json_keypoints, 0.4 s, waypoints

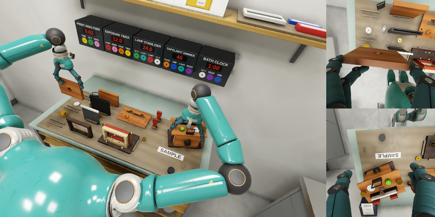R 427 -346 226, 0 0 -100, 0 100 0, 126, tips 0 -75 146, 12 74 147, -12 74 147. L 451 303 265, 0 0 -100, 7 -100 0, 112, tips 0 70 145, 12 -84 141, -12 -34 146. Base. Camera -101 -327 823, 72 15 -68, 32 -94 13
{"right": {"points": [427.9, -346.0, 345.9, 427.3, -419.3, 226.0, 427.4, -273.2, 225.7], "thumb": [0.0, -74.9, 145.6], "index": [11.5, 73.6, 146.7], "middle": [-11.5, 73.6, 146.7]}, "left": {"points": [450.7, 303.2, 384.8, 455.9, 237.7, 264.8, 446.0, 369.0, 264.9], "thumb": [0.0, 69.8, 145.3], "index": [11.5, -83.9, 141.2], "middle": [-11.5, -34.0, 146.1]}, "base": [0.0, 0.0, 0.000]}

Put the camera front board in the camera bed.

{"right": {"points": [426.7, -345.6, 346.4, 426.7, -418.5, 226.3, 426.8, -272.4, 226.5]}, "left": {"points": [414.3, 207.0, 392.6, 418.3, 148.2, 272.7, 409.5, 265.2, 272.4], "thumb": [0.0, 52.8, 148.4], "index": [11.5, -52.6, 151.4], "middle": [-11.5, -34.2, 146.1]}, "base": [-0.5, -0.1, 0.000]}
